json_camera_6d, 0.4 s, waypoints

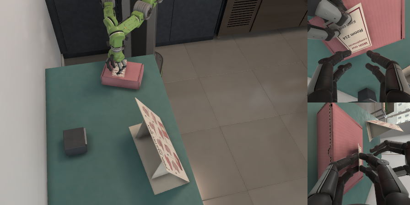R -219 -265 1813, 22 97 -8, -4 -8 -100, 0, tips 18 -5 145, 18 6 146, -18 7 146, -18 -5 146. L -229 -200 1749, -11 68 73, 84 46 -30, 36, tips 19 26 147, 18 -26 146, -18 -26 147, -18 26 146. Base. Camera 1428, 4 -60 -80
{"right": {"position": [-0.219, -0.265, 1.813], "rotation": [0.975, -0.220, -0.018, -0.036, -0.078, -0.996], "gripper": 0.000, "thumb": [0.018, -0.005, 0.145], "index": [0.018, 0.006, 0.146], "middle": [-0.018, 0.007, 0.146], "ring": [-0.018, -0.005, 0.146]}, "left": {"position": [-0.229, -0.200, 1.749], "rotation": [0.537, -0.577, 0.615, 0.836, 0.459, -0.299], "gripper": 0.036, "thumb": [0.019, 0.026, 0.147], "index": [0.018, -0.026, 0.146], "middle": [-0.018, -0.026, 0.147], "ring": [-0.018, 0.026, 0.146]}, "base": [0.000, 0.000, 0.000]}

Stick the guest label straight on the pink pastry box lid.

{"right": {"position": [-0.218, -0.258, 1.830], "rotation": [0.974, -0.219, -0.059, -0.050, 0.047, -0.998], "gripper": 0.000, "thumb": [0.018, 0.010, 0.137], "index": [0.019, -0.011, 0.138], "middle": [-0.018, -0.005, 0.141], "ring": [-0.017, 0.015, 0.134]}, "left": {"position": [-0.230, -0.186, 1.771], "rotation": [0.537, -0.586, 0.607, 0.837, 0.460, -0.296], "gripper": 0.036, "thumb": [0.018, 0.026, 0.147], "index": [0.018, -0.027, 0.146], "middle": [-0.018, -0.027, 0.146], "ring": [-0.018, 0.025, 0.146]}, "base": [0.000, 0.000, 0.000]}
